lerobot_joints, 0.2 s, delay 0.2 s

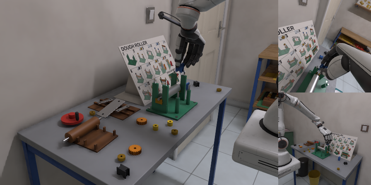R joints 0 -4 123 -64 65 98, 540 -134 195, 22 0 -98, 7 -100 1, 14, tips 21 49 176, 29 84 178, 5 84 178, -18 79 173, -39 81 155. Torso joints 483. Base. Camera 52 881 496, 54 -76 -38, -81 -58 1
{"j1.pos": 0.4, "j2.pos": -3.8, "j3.pos": 122.8, "j4.pos": -64.0, "j5.pos": 65.0, "j6.pos": 97.7, "grip.pos": 10, "thumb_x.pos": 21.2, "thumb_y.pos": 49.0, "thumb_z.pos": 176.0, "index_x.pos": 29.4, "index_y.pos": 84.2, "index_z.pos": 178.1, "middle_x.pos": 5.3, "middle_y.pos": 83.8, "middle_z.pos": 178.1, "ring_x.pos": -17.6, "ring_y.pos": 79.0, "ring_z.pos": 172.6, "little_x.pos": -38.7, "little_y.pos": 81.2, "little_z.pos": 155.4, "t1.pos": 482.6, "forward.pos": 0.0, "left.pos": 0.0, "turn_left.pos": 0.0}

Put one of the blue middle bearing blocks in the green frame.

{"j1.pos": 0.2, "j2.pos": -2.9, "j3.pos": 122.7, "j4.pos": -65.6, "j5.pos": 65.7, "j6.pos": 99.0, "grip.pos": 0, "thumb_x.pos": 22.1, "thumb_y.pos": 60.5, "thumb_z.pos": 172.3, "index_x.pos": 29.0, "index_y.pos": 76.1, "index_z.pos": 175.4, "middle_x.pos": 5.7, "middle_y.pos": 78.0, "middle_z.pos": 175.8, "ring_x.pos": -17.6, "ring_y.pos": 78.0, "ring_z.pos": 172.6, "little_x.pos": -38.6, "little_y.pos": 80.7, "little_z.pos": 155.4, "t1.pos": 482.6, "forward.pos": 0.0, "left.pos": 0.0, "turn_left.pos": 0.0}
